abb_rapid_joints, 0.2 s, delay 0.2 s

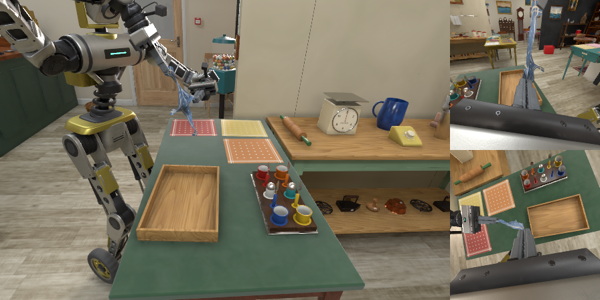R joints 146 41 -116 121 -64 58 46, 394 -79 410, 38 31 -87, 47 -87 -11, 2. L joints 18 53 -25 121 114 -45 -68, 398 89 270, 23 -95 -20, -96 -18 -22, 2. Torso joints 428. Base. Camera 909 -700 543, -38 80 -46, 89 45 4
T_ROB_R: MoveAbsJ [145.8,40.7,-116.4,120.6,-64.2,57.9,45.9], vmax, fine, tool0;
T_ROB_R: g_MoveTo 1.6;
T_ROB_L: MoveAbsJ [17.7,53.3,-24.9,120.6,113.7,-44.5,-68.0], vmax, fine, tool0;
T_ROB_L: g_MoveTo 1.7;
Set_torso [427.8];
Set_base [0.0,0.0,0.0];

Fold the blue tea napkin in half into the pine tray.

T_ROB_R: MoveAbsJ [144.0,44.5,-116.3,122.3,-65.7,56.1,40.4], vmax, fine, tool0;
T_ROB_R: g_MoveTo 0.0;
T_ROB_L: MoveAbsJ [20.9,55.9,-25.7,122.2,111.9,-45.1,-61.9], vmax, fine, tool0;
T_ROB_L: g_MoveTo 0.0;
